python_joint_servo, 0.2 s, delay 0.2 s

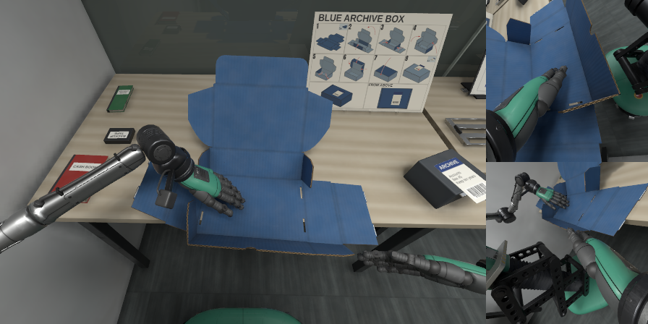R joints -35 36 30 107 112 -99 -9, 176 -288 835, -63 74 -24, 77 55 -31, 29, tips 55 104 74, 27 143 97, 5 153 102, -18 145 97, -40 123 85. L joints 39 41 -51 110 63 -80 -25, 383 104 782, -13 26 -96, -19 94 29, 30, tips 55 -104 74, 27 -143 97, 4 -154 102, -17 -145 98, -40 -123 85. Torso joints 247. Base. Head 0 45. Camera 129 0 1292, 62 0 -79, 0 -100 0
right.servo_j([-0.618, 0.633, 0.520, 1.864, 1.947, -1.735, -0.159])
right.gripper.move(0.029)
right.move_thumb(0.055, 0.104, 0.074)
right.move_index(0.027, 0.143, 0.097)
right.move_middle(0.005, 0.153, 0.102)
right.move_ring(-0.018, 0.145, 0.097)
right.move_little(-0.040, 0.123, 0.085)
left.servo_j([0.674, 0.722, -0.892, 1.925, 1.093, -1.402, -0.442])
left.gripper.move(0.030)
left.move_thumb(0.055, -0.104, 0.074)
left.move_index(0.027, -0.143, 0.097)
left.move_middle(0.004, -0.154, 0.102)
left.move_ring(-0.017, -0.145, 0.098)
left.move_little(-0.040, -0.123, 0.085)
torso.move(0.247)
base.move(0.000, 0.000, 0.000)
head.move(0.000, 0.784)

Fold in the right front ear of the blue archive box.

right.servo_j([-0.582, 0.690, 0.425, 1.938, 1.940, -1.645, -0.134])
right.move_thumb(0.056, 0.103, 0.075)
left.servo_j([0.704, 0.686, -0.936, 1.880, 1.053, -1.471, -0.411])
left.gripper.move(0.015)
left.move_thumb(0.056, -0.104, 0.074)
left.move_middle(0.000, -0.133, 0.120)
left.move_ring(-0.017, -0.145, 0.097)
head.move(0.003, 0.783)
